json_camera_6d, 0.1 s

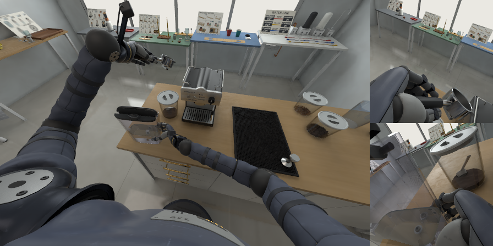R -161 53 685, -90 17 39, 12 -78 61, 68, tips 15 5 124, 21 88 125, 4 88 125, -13 86 122, -27 85 109. L -130 -262 507, 62 6 78, 54 68 -49, 9, tips 14 -37 126, 23 -66 125, 4 -57 122, -12 -75 122, -27 -77 109. Base. Head 14 52. Camera 648, 0 -62 -79
{"right": {"position": [-0.161, 0.053, 0.685], "rotation": [-0.414, -0.597, -0.687, 0.117, -0.784, 0.610], "gripper": 0.068, "thumb": [0.015, 0.005, 0.124], "index": [0.021, 0.088, 0.125], "middle": [0.004, 0.088, 0.125], "ring": [-0.013, 0.086, 0.122], "little": [-0.027, 0.085, 0.109]}, "left": {"position": [-0.130, -0.262, 0.507], "rotation": [0.564, -0.727, -0.392, 0.541, 0.683, -0.491], "gripper": 0.009, "thumb": [0.014, -0.037, 0.126], "index": [0.023, -0.066, 0.125], "middle": [0.004, -0.057, 0.122], "ring": [-0.012, -0.075, 0.122], "little": [-0.027, -0.077, 0.109]}, "base": [0.000, 0.000, 0.000], "head": [0.251, 0.908]}

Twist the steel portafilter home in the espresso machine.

{"right": {"position": [-0.174, 0.048, 0.689], "rotation": [-0.416, -0.583, -0.698, 0.074, -0.787, 0.613], "gripper": 0.053, "thumb": [0.017, 0.032, 0.122], "index": [0.021, 0.073, 0.124], "middle": [0.004, 0.081, 0.124], "ring": [-0.013, 0.082, 0.122], "little": [-0.028, 0.086, 0.109]}, "left": {"position": [-0.131, -0.262, 0.506], "rotation": [0.563, -0.727, -0.394, 0.540, 0.684, -0.490], "gripper": 0.000, "thumb": [0.019, -0.064, 0.115], "index": [0.022, -0.051, 0.121], "middle": [0.005, -0.049, 0.117], "ring": [-0.012, -0.075, 0.122], "little": [-0.027, -0.077, 0.109]}, "base": [0.000, 0.000, 0.000], "head": [0.251, 0.908]}
